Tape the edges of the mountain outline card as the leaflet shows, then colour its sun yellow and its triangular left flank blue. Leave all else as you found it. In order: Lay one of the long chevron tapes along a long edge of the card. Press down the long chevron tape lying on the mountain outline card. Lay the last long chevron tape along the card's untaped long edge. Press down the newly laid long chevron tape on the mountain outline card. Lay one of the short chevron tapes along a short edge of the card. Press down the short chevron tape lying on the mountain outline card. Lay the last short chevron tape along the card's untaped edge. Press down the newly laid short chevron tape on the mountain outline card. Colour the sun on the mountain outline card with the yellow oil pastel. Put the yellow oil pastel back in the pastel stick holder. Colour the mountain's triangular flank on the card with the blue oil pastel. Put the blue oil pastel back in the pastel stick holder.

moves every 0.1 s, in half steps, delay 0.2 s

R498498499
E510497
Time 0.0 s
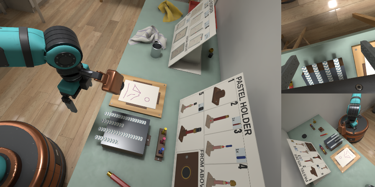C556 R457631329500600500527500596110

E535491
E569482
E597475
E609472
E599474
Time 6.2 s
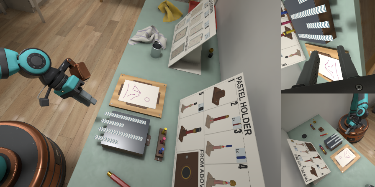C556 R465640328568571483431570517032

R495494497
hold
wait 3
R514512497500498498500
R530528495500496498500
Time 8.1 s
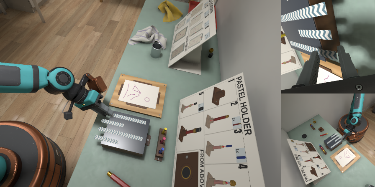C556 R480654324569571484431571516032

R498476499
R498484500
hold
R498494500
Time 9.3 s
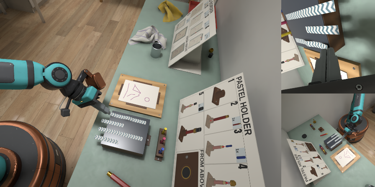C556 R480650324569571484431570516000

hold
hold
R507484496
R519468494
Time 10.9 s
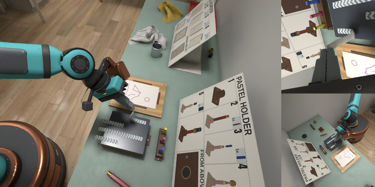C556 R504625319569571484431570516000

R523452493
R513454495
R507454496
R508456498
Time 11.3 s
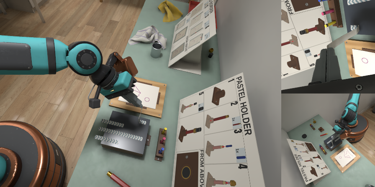C556 R510618317569571484431571516000

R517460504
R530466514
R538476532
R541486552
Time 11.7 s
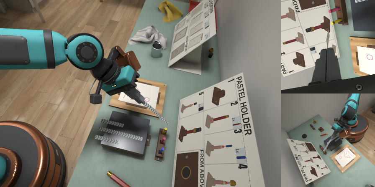C556 R512612317569571484431571516000

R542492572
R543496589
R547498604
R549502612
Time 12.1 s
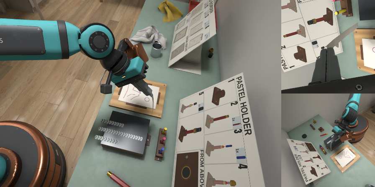C556 R518610325569571484431571516000

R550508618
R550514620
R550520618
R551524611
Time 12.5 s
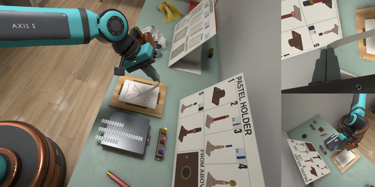C556 R526611342569571483431571516000

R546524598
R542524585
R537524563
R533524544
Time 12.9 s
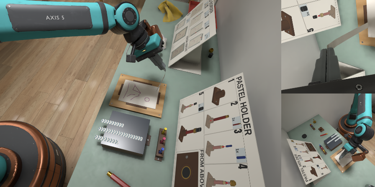C556 R534615359569571483431571516000

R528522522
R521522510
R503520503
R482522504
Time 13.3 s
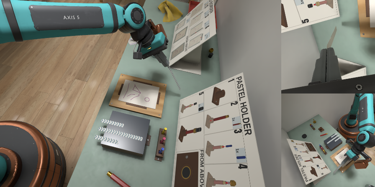C556 R539619366569571484431571516000

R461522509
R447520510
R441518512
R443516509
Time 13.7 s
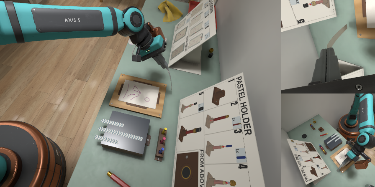C556 R537623367569571484431571516000

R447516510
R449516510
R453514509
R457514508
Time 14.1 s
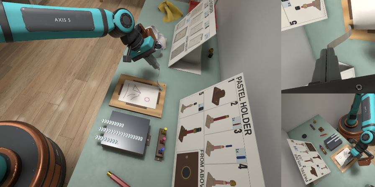C556 R529626369569570484431571516000

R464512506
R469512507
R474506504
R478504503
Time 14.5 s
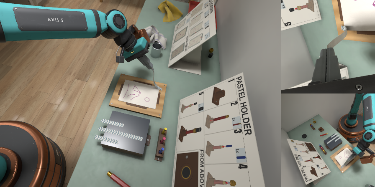C556 R523628370569571484431571516000

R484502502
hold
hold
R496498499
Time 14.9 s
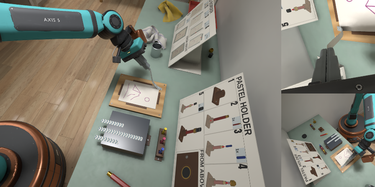C556 R520630371569571484431571516000

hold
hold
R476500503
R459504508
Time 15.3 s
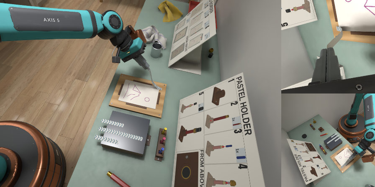C556 R519630371569571484431571516000

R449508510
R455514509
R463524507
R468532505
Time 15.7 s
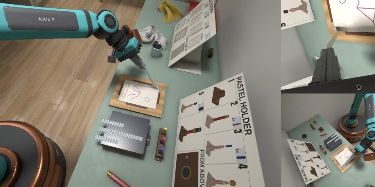C556 R514631372569571484431571516000

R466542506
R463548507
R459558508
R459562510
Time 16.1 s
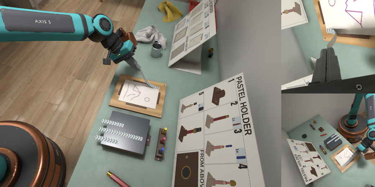C556 R509636373569571484431571516000

R461566507
R463566507500500500512
R470556505
R478548503
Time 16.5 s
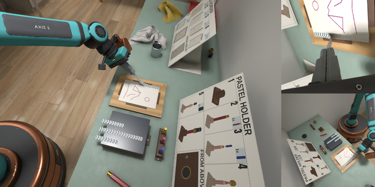C556 R504646375569570484431571516003

R484538504
R488534501
R490530500
R490526500
